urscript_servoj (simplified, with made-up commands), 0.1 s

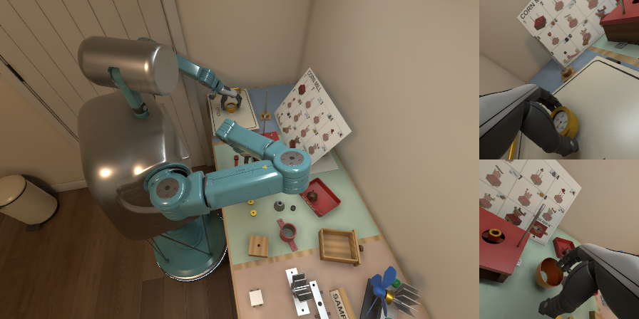R joints 104 21 -106 130 64 -108 148, 400 -114 908, 0 0 -100, 77 -64 0, 72, tips 15 3 124, 21 90 125, 4 90 126. L joints 98 73 -114 112 49 -38 50, 498 338 831, -1 0 -100, -98 19 1, 65, tips 16 -6 124, 21 -87 126, 4 -87 125. Torso joints 262. Base. Camera 121 -550 1666, 25 53 -81, 89 -46 -4
right: servoj([1.8085, 0.3673, -1.8538, 2.2620, 1.1237, -1.8860, 2.5815])
right: rq_move(64)
right: set_thumb([0.015, 0.003, 0.124])
right: set_index([0.021, 0.090, 0.125])
right: set_middle([0.004, 0.090, 0.126])
left: servoj([1.7020, 1.2705, -1.9913, 1.9609, 0.8552, -0.6589, 0.8727])
left: rq_move(81)
left: set_thumb([0.016, -0.006, 0.124])
left: set_index([0.021, -0.087, 0.126])
left: set_middle([0.004, -0.087, 0.125])
set_torso([0.262])
set_base([0.000, 0.000, 0.0000])

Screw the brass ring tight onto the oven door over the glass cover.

right: servoj([1.8094, 0.3681, -1.8529, 2.2627, 1.1244, -1.8862, 2.5811])
right: rq_move(65)
left: servoj([1.6770, 1.1976, -1.9665, 2.0352, 0.6449, -0.9793, 1.4312])
left: set_thumb([0.015, -0.006, 0.125])
